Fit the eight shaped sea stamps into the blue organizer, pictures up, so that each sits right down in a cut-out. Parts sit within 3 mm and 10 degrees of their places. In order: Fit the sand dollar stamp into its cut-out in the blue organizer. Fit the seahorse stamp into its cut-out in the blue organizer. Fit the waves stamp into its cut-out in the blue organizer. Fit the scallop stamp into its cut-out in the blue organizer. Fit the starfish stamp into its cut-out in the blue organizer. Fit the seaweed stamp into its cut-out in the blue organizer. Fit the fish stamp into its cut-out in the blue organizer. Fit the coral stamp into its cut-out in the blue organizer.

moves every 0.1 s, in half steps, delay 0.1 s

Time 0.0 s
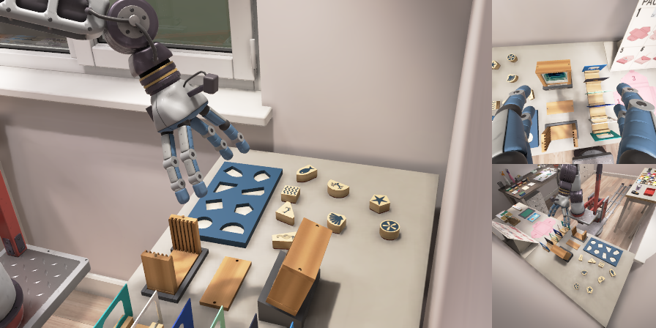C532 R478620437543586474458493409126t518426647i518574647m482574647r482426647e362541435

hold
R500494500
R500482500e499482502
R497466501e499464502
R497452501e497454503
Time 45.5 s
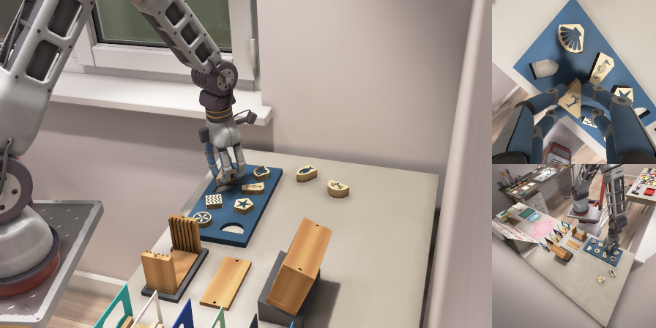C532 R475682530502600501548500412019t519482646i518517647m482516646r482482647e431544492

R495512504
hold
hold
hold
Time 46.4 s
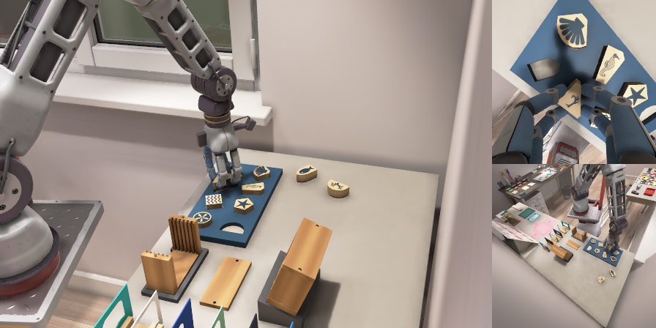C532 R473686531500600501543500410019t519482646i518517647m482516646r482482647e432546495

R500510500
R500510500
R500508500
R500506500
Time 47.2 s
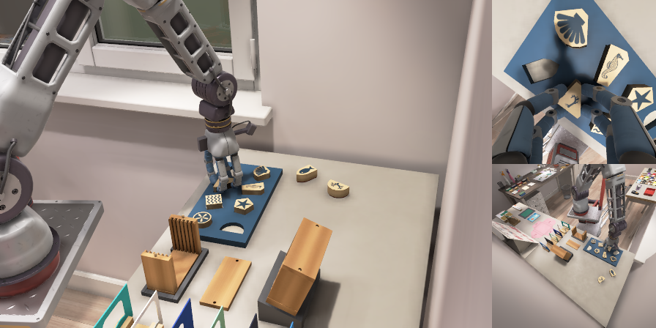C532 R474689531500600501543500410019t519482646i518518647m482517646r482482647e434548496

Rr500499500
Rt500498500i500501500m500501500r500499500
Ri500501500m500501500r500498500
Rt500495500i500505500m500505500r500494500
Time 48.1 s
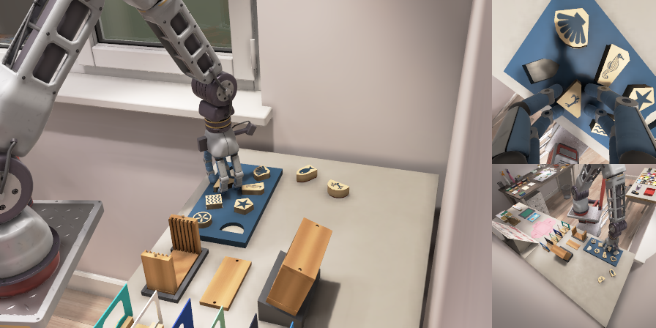C532 R474689531500600501543500410034t519475647i518525647m482524647r482475647e434548496

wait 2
R500486500
R503470499
R524458504505500496500
R551456510509498489500t500499500i500501500m500501500r500499500
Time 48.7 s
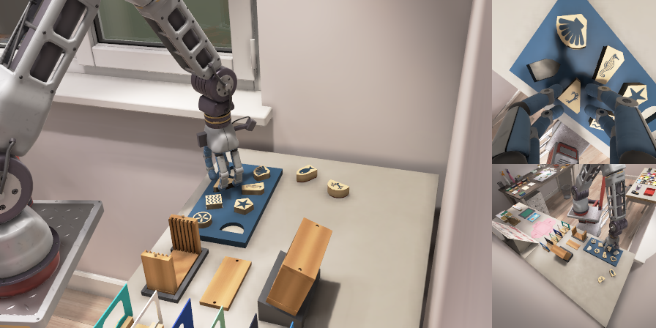C532 R475684531501600502544501410034t519475647i518525647m482525647r482475647e432545493

R578464516511496483500t500495500i500505500m500505500r500495500
R595478520513494480500
R605490522513494480500
R607494524512494479500
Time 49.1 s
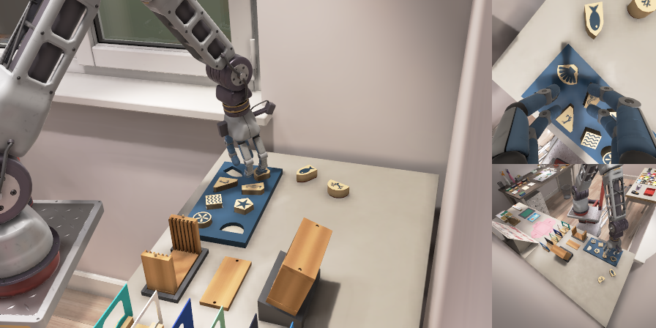C532 R492679535512599510546503412042t519471647i518529647m482529647r482471647e434545491

R607500524509492479500
R604506524509492479500
R596514521508492481500
R586518519507492483500
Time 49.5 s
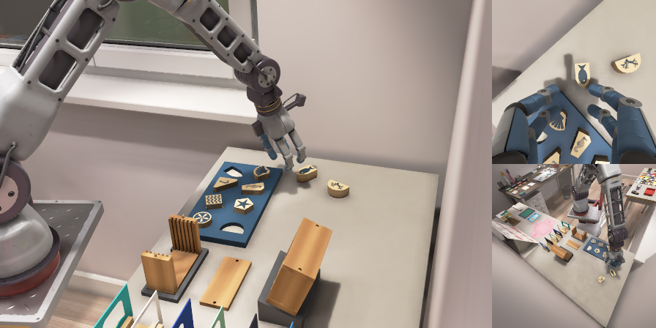C532 R514679540525595518552502414044t519470647i518530647m482529647r482470647e442551491

R563522513503494488500
R542524509
R520518506501500496500
R508512503
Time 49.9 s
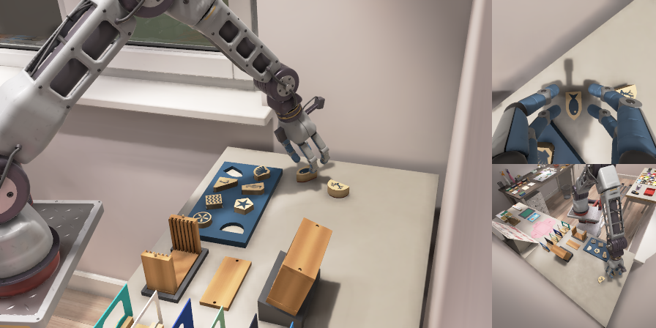C532 R527683543530593520555501416044t519470647i518530647m482529647r482470647e449559493

hold
hold
hold
hold
R497508501500498500500t500502500i500497500m500498500r500503500
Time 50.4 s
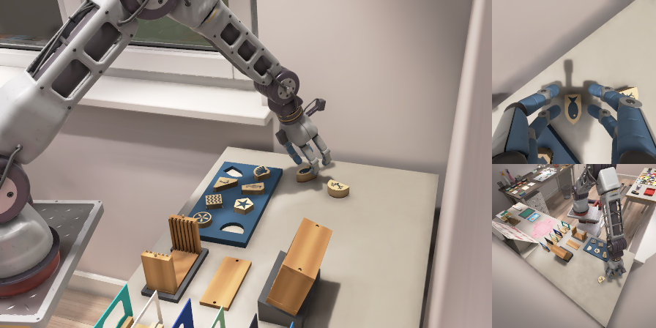C532 R527684543531593521555500416044t519470647i518530647m482529647r482470647e450560494

R496516502t500503499i500495499m500496499r500505499
R496520502499498502500t500505499i500493498m500493498r500508498
R499518502t500502500i500498500m500498500r500503500
R500512500t500504501i500496501m500497501r500504501
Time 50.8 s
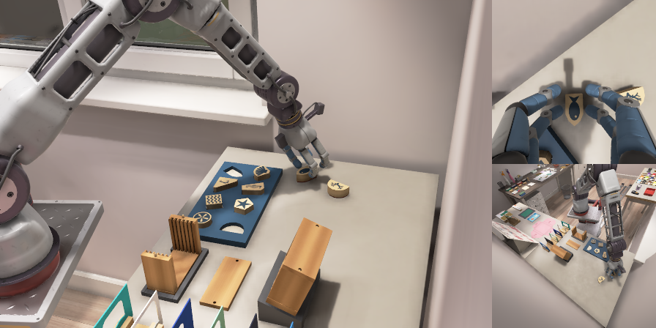C532 R526687544531593521556500417034t519474646i518525646m482525646r482476646e451562494

R500506500t500504501m500497501r500504501
Rt500505500i500495500m500496500
Rt500502499i500497499r500503499
Rt500504499i500494498m500494499r500507498
Rm500494498
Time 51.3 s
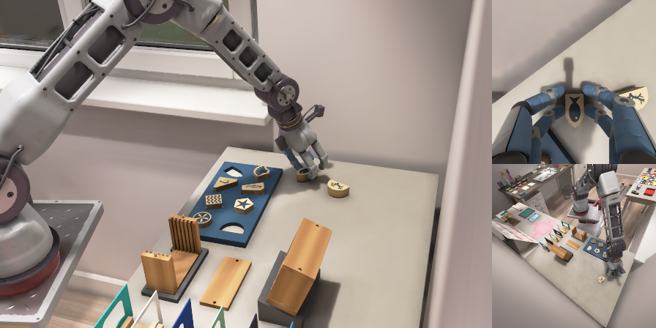C532 R526689544531593521556500417026t519479646i518521647m482523647r482479647e452563495

Ri500495499m500494498r500507498
R500498500m500494498
R497486501501498498500t500499501i500503501m500497500r500501500
R492470502498492499500
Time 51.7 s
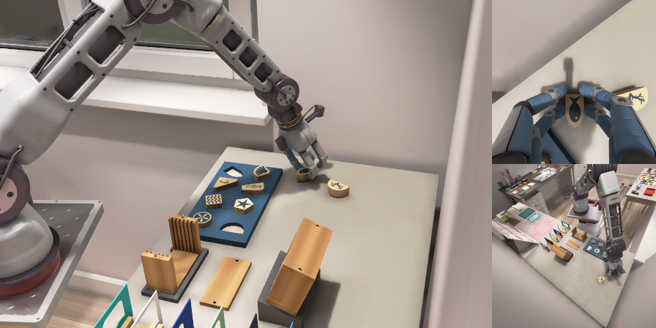C532 R526689544531593521556500417017t519482646i518515645m482522646r482480647e451563495

R472460505493472500500m500496500
R452460511487450501500i500502501m500495500r500502499
R435470514484436502500r500503499
R428480514485428504500m500495499
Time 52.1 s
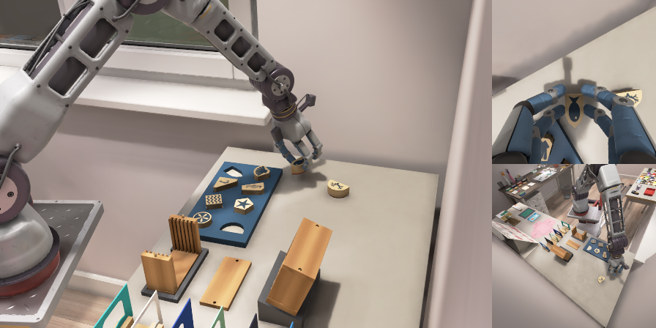C532 R520681545527594522571496429022t519481647i518519646m482522647r482478647e447557493

R425486515487424506500m500495499r500504499
R425490512491422506500r500505499
R423494511496422507500
R422500508497422508500m500494498r500506499
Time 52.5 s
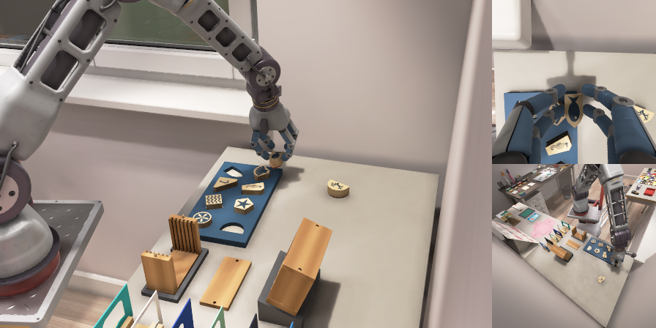C532 R504678548512596524597494476023t519481647i518520647m482521648r482478647e442552493

R423502506503422507500r500506498
R425506505507422507500
R433510503509428508500m500494498r500507498
R438514502511436509500
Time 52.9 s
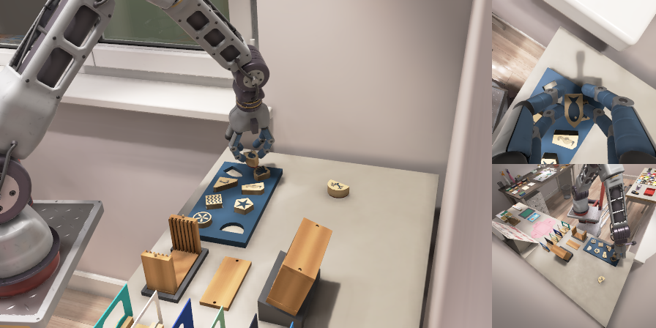C532 R488678549493596527595498531023t519481647i518520647m482521647r482478647e439550493

R454518500512452508500r500508498
R468518500508466506500m500493497
R483516501504480505500
R493510500r500508498
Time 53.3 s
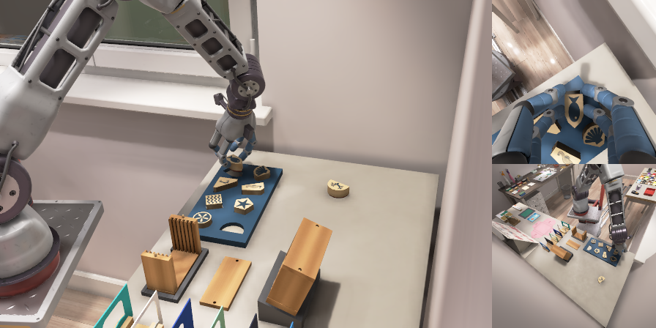C532 R477682550478593528577499563023t519481647i518520647m482521647r482479647e441552494

R498506499r500509498
Rm500492498
Rr500509497
Rr500509497
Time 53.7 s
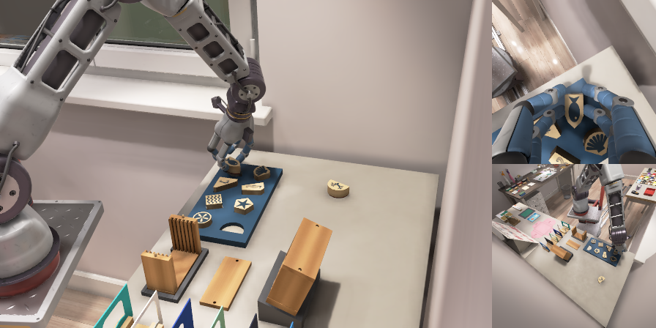C532 R476683550476593528575500566023t519481647i518520647m482521647r482479647e442553495

Rr500510497
R504502501502498501500m500491497
R506506502m500490497
R504510501r500510497
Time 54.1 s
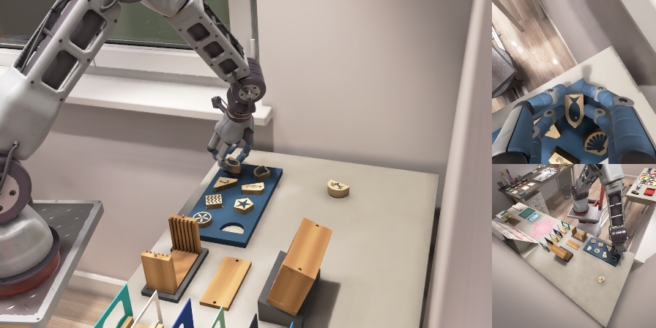C532 R476683550475593528575500566023t519481647i518520647m482521647r482480647e442553495

R502510501
R500510500m500489497
R500510500r500510496
R500508500
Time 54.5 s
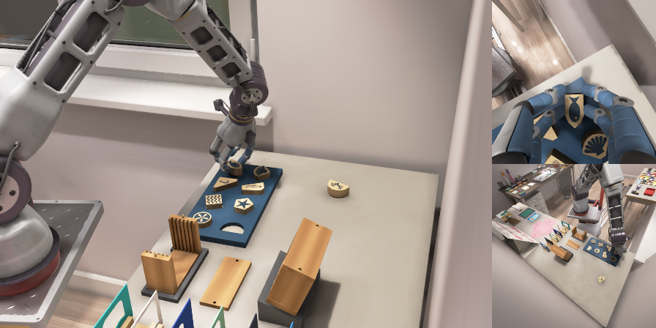C532 R477685550475593528575500567023t519481647i518520647m482521647r482480647e443555496

R500506500m500489497r500511496
R500504500m500488497
R500504500t499498500i500501500m500490497r500509497
Rt499494500i500505500m500494497r500505497
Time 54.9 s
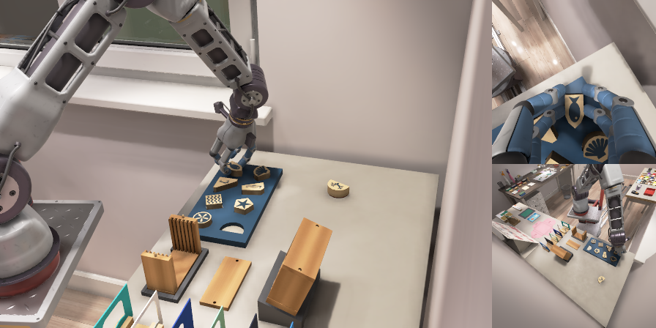C532 R477687550475593528575500567023t519481647i518520647m482521647r482480646e444556496

R500502500t500491500i500508500m500498498r500501498
Ri500508500m500500498r500499498
Ri500505500m500501499r500498499
Rm500502499r500498500
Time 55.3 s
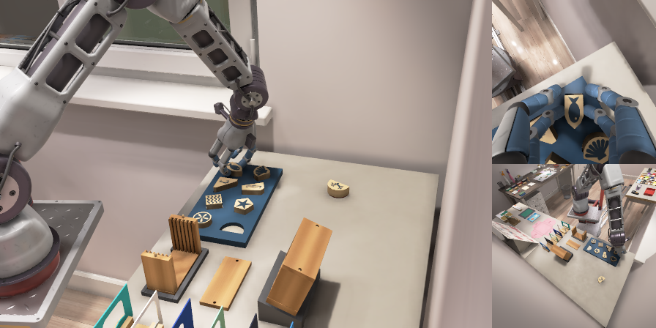C532 R477687550475593528575500567038t519473647i518526647m482522646r482478645e444556496

Rm500503500r500497500
Rm500505501r500496501
Rm500505502r500496502
hold
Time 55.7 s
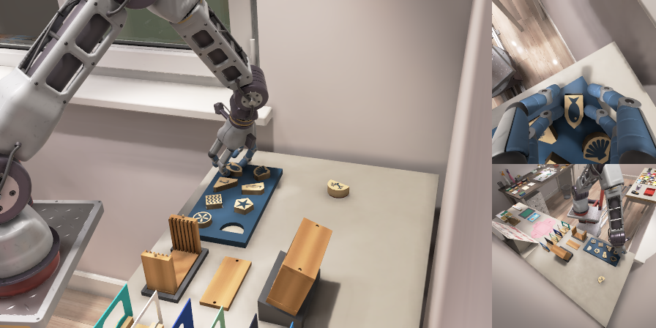C532 R477687550475593528575500567041t519472647i518528647m482525645r482475645e444556496

Rr500498501
Rm500501500
hold
R500496500
R501484498
R507470497t500499500i500501500m500501500r500499500
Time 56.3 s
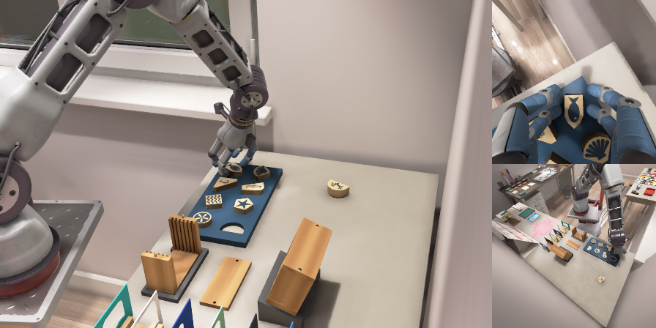C532 R477687550475593528575500567041t519472647i518528647m482528647r482472647e444556496

R534460485503500499500t500498500i500502500m500502500r500498500
R568460471504502501500
R597468459503502502500
R610480454502502504500
